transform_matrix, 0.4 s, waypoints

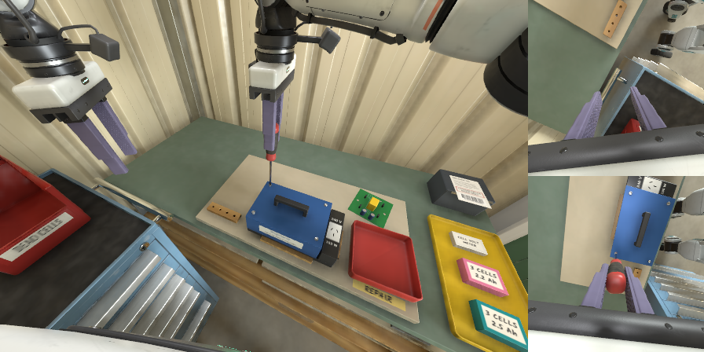R 507 42 260, 0 0 -100, -98 22 0, 29. L 400 350 257, 1 0 -100, -94 -34 0, 54. Base. Head 8 45. Camera 150 11 498, 70 10 -71, 14 -99 0
right matrix: -0.215 -0.977 0.002 0.507 -0.977 0.215 0.002 0.042 -0.003 -0.001 -1.000 0.260; gripper: 0.029
left matrix: 0.344 -0.939 0.007 0.400 -0.939 -0.344 -0.005 0.350 0.007 -0.005 -1.000 0.257; gripper: 0.054
base: 0.000 0.000 0.000
head: 0.138 0.787

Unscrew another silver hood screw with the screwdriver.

right matrix: 0.680 -0.733 -0.002 0.507 -0.733 -0.680 -0.002 0.041 0.000 0.003 -1.000 0.256; gripper: 0.000
left matrix: 0.344 -0.939 0.006 0.400 -0.939 -0.344 -0.005 0.350 0.007 -0.004 -1.000 0.257
